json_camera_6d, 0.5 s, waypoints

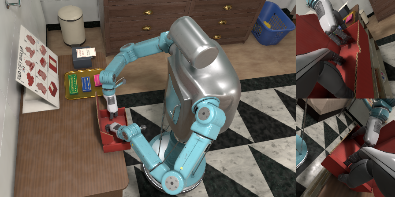R -189 78 1445, -11 48 87, 17 87 -46, 3, tips 16 37 123, 24 55 124, 4 55 122. L -161 198 1382, -11 60 79, 72 60 -35, 96, tips 16 10 122, 22 -106 124, 4 -107 125. Base. Camera 1234, 8 -62 -78
{"right": {"position": [-0.189, 0.078, 1.445], "rotation": [0.980, -0.094, 0.177, 0.167, 0.873, -0.458], "gripper": 0.003, "thumb": [0.016, 0.037, 0.123], "index": [0.024, 0.055, 0.124], "middle": [0.004, 0.055, 0.122]}, "left": {"position": [-0.161, 0.198, 1.382], "rotation": [0.686, -0.531, 0.498, 0.719, 0.597, -0.355], "gripper": 0.096, "thumb": [0.016, 0.010, 0.122], "index": [0.022, -0.106, 0.124], "middle": [0.004, -0.107, 0.125]}, "base": [0.000, 0.000, 0.000]}

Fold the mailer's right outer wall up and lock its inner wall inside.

{"right": {"position": [-0.190, 0.079, 1.448], "rotation": [0.980, -0.097, 0.176, 0.167, 0.876, -0.452], "gripper": 0.007, "thumb": [0.016, 0.034, 0.123], "index": [0.024, 0.057, 0.124], "middle": [0.004, 0.056, 0.122]}, "left": {"position": [-0.160, 0.205, 1.391], "rotation": [0.683, -0.540, 0.491, 0.725, 0.584, -0.366], "gripper": 0.096, "thumb": [0.019, 0.007, 0.123], "index": [0.022, -0.106, 0.124], "middle": [0.004, -0.106, 0.126]}, "base": [0.000, 0.000, 0.000]}
